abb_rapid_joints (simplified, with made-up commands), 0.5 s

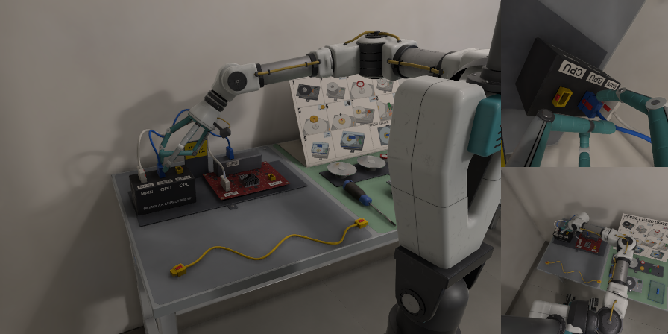R joints 90 17 -98 84 100 -42 -19, 678 185 109, 12 64 -76, 13 75 65, 48, tips 0 38 173, 23 13 200, -24 14 200. Torso joints 331. Base. Camera -228 540 607, 73 -50 -47, -57 -82 1
MoveAbsJ [90.5,16.9,-97.6,83.8,100.1,-42.0,-18.8], v10, fine, tool0;
g_MoveTo 48.5;
Set_thumb [0.0,38.1,173.2];
Set_index [23.4,12.8,199.5];
Set_middle [-23.5,13.5,199.8];
Set_torso [331.1];
Set_base [0.0,0.0,0.0];

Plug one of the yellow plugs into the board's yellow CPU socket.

MoveAbsJ [97.7,26.3,-99.0,99.0,99.5,-42.6,-10.9], v200, fine, tool0;
Set_thumb [0.0,38.4,173.0];
Set_index [23.4,12.9,199.5];
Set_middle [-23.6,13.6,199.9];
Set_torso [329.3];
Set_base [0.1,0.2,0.0];
